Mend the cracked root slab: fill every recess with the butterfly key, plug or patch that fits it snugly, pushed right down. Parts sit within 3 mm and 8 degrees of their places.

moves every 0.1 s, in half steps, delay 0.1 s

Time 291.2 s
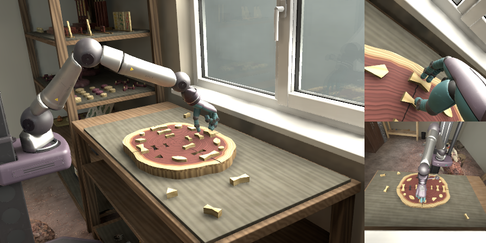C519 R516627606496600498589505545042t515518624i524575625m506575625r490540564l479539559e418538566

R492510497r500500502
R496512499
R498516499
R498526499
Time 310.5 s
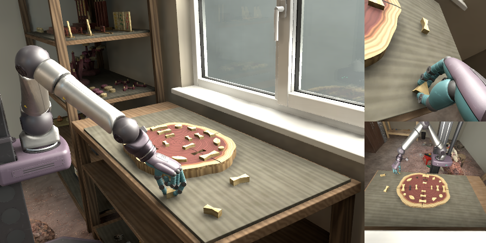C519 R484639503500600500600500495014t514529624i525557626m506561625r490540562l479540556e388537525

Rr500500497l500500498
Rr500500497l500500498
hold
Rr500501498l500501498
hold
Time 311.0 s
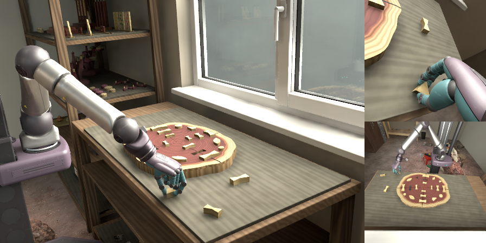C519 R484639503500600500600500495015t514529624i525556626m506561625r491541558l479541553e388537525

hold
R497474501r499501498l500501499
R497450503
R499426510500504500500
R501420522500508500500r500502499
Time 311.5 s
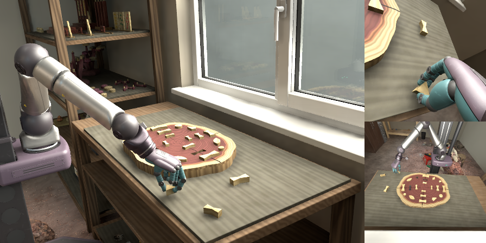C519 R484635503500600500600500495015t514529624i525556626m506561625r490542556l478542551e387536526

R504432542500514500500
R505450563500522500500
R501474592500532500500
R497486611500540500500
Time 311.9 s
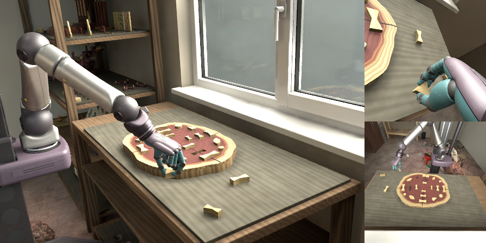C519 R485624512500600500599500483014t514529624i525556626m506561625r490543556l478542551e387527540

R490494624500544500500e519450643
R483494626498546499500e511458644
R475496625498546499500t503516496i497490496m500493497e500466638
R468496627499546497500t504519494i497489495m500491496e490474630
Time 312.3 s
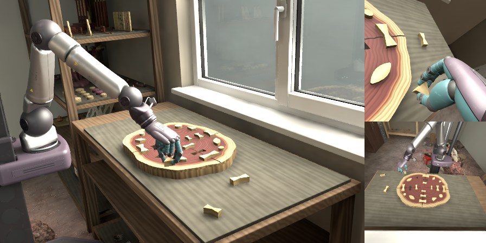C519 R483624529499600500593500462014t514529624i525556626m506561625r490543556l478542551e389521557

R462498625501544498500t504521494i496488495e481480619
R460500619501542498500e477486602
R461506603501536498500t503518495i497489496
R465514587500530500500t504520494i497488496
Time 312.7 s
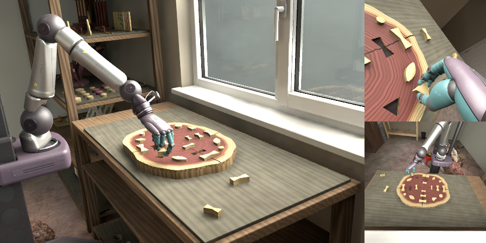C519 R477624549500600499581500441014t514529624i524557626m506561625r490543556l478542551e387517577

R473520563500522500500i497487495m500490496
R481522542500514500500t503516496i497489496m500492497l500500499
R488520521t503513496i498490496m500493497
R492518510
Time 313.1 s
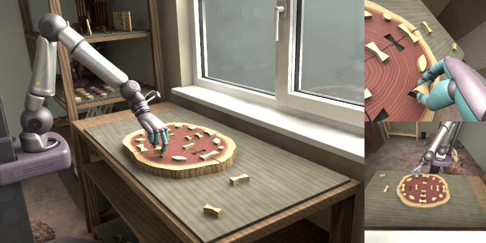C519 R473627559500600499573499432014t515529624i524557626m506561625r490543556l478542551e385516586

hold
Rt502514496
hold
hold
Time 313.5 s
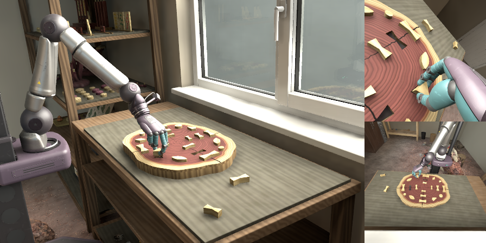C519 R472629560500600499573499431014t514529624i525556626m506561625r490543555l478542550e386517587

R501502498499500502500
R501504496499498502500
R501506496
R501506498499498502500
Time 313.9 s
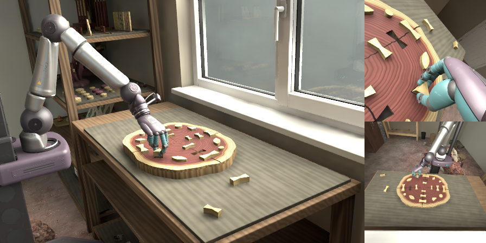C519 R472630560499600499573500432014t514529624i525556626m506561625r490543555l478542550e387517587

R498508499
R498510499
R498516499
R498520499
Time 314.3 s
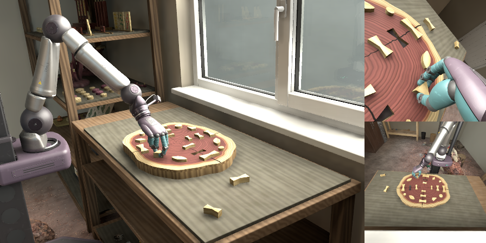C519 R472631560499600498574500432014t514529624i525556626m506561625r490543555l478542550e388518587

R498518499t503515496m500493497
Rt503518495i497490496m500492496
Rt504520494i497489496m500491496
Rt504521494
hold
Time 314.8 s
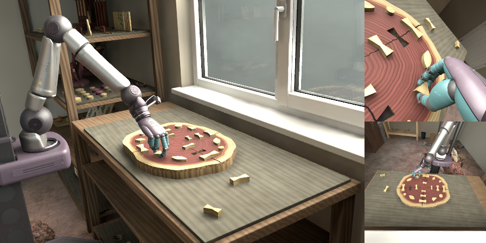C519 R472632560499600499574499432014t514529624i525555625m506561624r490543555l478542550e389518588

Ri496489496
R498510499t502511497i498495498m500495498
R498504499t500499500i501500500m500499500
R498500499t500498500i501502500m500502500
R498498499t500496500i500504500m500504500
R498490499t500490500i500516500m500511500r500499502l500499501
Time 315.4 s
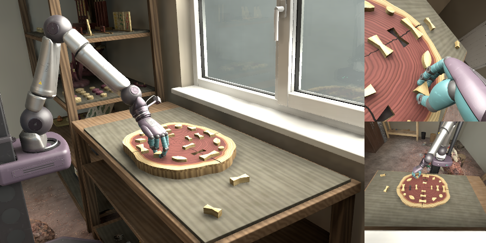C519 R472632560499600499574500432017t514527624i526556625m506562624r490543555l478542550e389518588

R498472499t501489500i500520499m500513500r500496504l501498505
R489462502498500499500t501496500i498515499m500509500r500499505l501499504
R471466509497500503500t501501500i498505500m500502501r500499503l501498504
R459480515494500504500i499499501r500501504l500499504
